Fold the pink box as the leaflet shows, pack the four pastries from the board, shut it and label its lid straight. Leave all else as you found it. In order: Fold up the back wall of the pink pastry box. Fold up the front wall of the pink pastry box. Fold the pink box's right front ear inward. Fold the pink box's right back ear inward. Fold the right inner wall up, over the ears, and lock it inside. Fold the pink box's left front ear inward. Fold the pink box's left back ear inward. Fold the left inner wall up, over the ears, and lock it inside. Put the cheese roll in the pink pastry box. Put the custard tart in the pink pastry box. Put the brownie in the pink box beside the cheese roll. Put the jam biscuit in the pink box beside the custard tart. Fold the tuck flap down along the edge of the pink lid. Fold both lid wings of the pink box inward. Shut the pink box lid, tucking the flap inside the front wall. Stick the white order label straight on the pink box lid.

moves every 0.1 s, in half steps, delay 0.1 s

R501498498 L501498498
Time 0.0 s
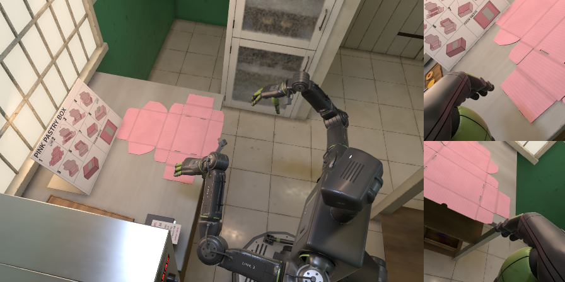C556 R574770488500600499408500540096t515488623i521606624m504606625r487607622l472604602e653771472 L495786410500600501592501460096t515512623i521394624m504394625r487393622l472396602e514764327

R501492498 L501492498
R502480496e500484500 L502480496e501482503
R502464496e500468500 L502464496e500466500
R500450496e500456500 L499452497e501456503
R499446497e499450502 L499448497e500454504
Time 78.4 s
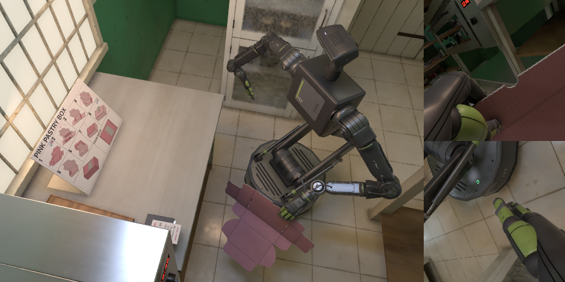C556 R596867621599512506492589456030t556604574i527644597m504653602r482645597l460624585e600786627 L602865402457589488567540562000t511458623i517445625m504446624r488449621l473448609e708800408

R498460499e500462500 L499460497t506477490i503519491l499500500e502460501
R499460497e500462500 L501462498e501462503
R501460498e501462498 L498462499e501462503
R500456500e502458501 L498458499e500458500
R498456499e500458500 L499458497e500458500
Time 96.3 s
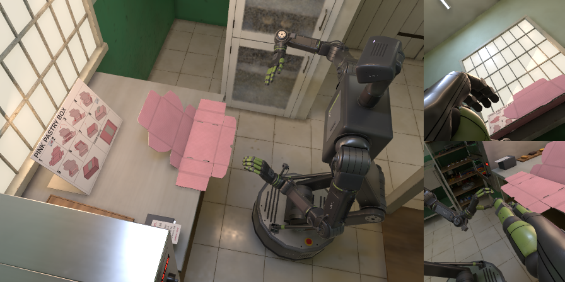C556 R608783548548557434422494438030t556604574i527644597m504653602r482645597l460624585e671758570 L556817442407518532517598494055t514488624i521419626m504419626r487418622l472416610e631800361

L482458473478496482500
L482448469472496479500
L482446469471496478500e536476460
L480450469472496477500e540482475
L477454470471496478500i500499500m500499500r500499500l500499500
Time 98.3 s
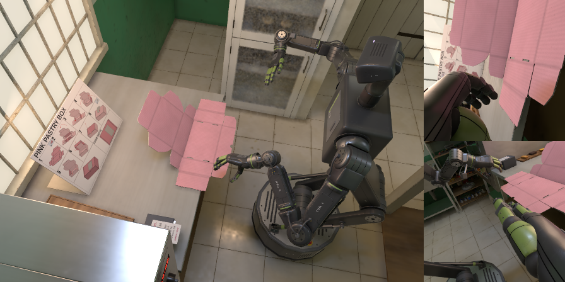C556 R608783548548557434422494438030t556604574i527644597m504653602r482645597l460624585e671758570 L527795416453579461574511433067t515494624i521412626m504412626r487412622l473412610e593784353

hold
hold
L502498496
hold
hold
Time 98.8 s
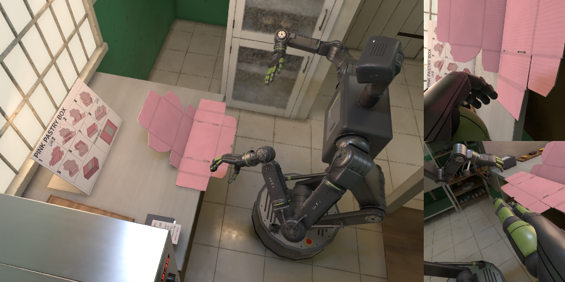C556 R608783548548557434422494438030t556604574i527644597m504653602r482645597l460624585e671758570 L526795415456579457574505433068t515495624i521412626m504412626r487412622l473413610e592784354

hold
L502498496
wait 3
B503500500
B512501502
B525503503
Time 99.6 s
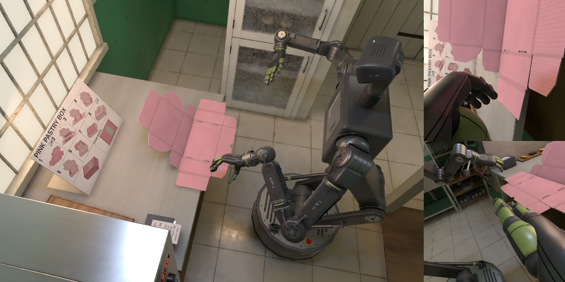C556 R606782548548558434422494438030t556604574i527644597m504653602r482645597l460624585e669758571 L525794415456579457574506433068t515495624i521412626m504412626r487412622l473413610e590784354

B537504505
B546505506
B552506507
B555507507
B554506507
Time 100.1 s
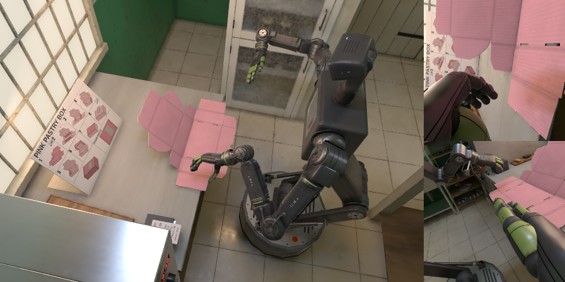C556 R577783550550557435423494436030t556604574i527644597m504653602r482645597l460624585e641758574 L499795415457579456576505435068t515495624i521412626m504412626r487412622l473413610e567784355

B549505506
B541505505
B531504504
B519502502
B507501501
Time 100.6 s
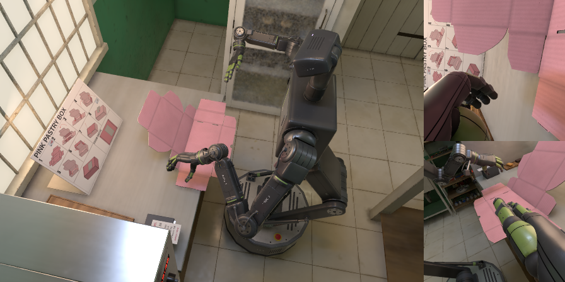C556 R555783551551557436424495435030t556604574i527644597m504653602r482645597l460624585e619757577 L479795415458579455577505436068t515495624i521412626m504412626r487412622l473413610e548784356

hold
hold
hold
hold
hold
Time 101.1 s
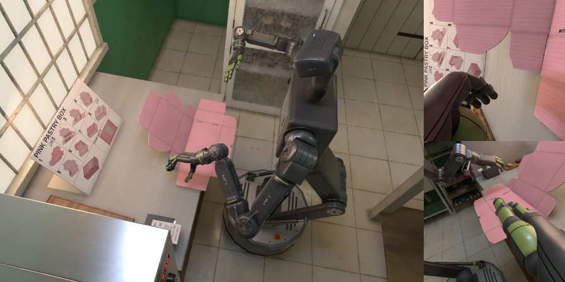C556 R556782551551557436425494435030t556604574i527644597m504653602r482645597l460624585e618758577 L480795415458579455577505437068t515495624i521412626m504412626r487412622l473413610e548784357

hold
hold
hold
R479498496493506487500 L515512501
R456500493489510474500 L525526504
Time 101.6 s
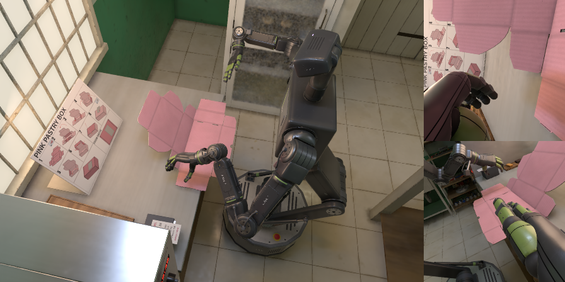C556 R554782551552554434423496436030t556604574i527644597m504653602r482645597l460624585e616759576 L481796415458579455577505436068t515495624i521412626m504412626r487411622l473413610e549784356

R446500491487512469500 L529532506
R448500492487512469500 L529532506
R448500492486512470500 L531532505
R451498491486512470500 L529530504
R451498491486512470500 L521528502
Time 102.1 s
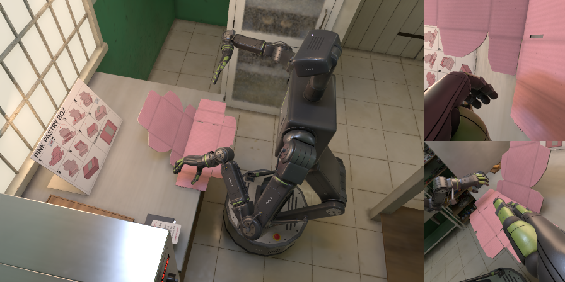C556 R539782549557527422418512444030t556604574i527644597m504653602r482645597l460624585e600766573 L488805417458579455577505437068t515495624i521412626m504412626r487411622l473413610e556788356

R451500491486512470500 L513524502
R451500491486512470500 L507520499
R451500491487512469500 L504516497
R451500491487510469500 L501514498
R454500490486512470500 L503514499
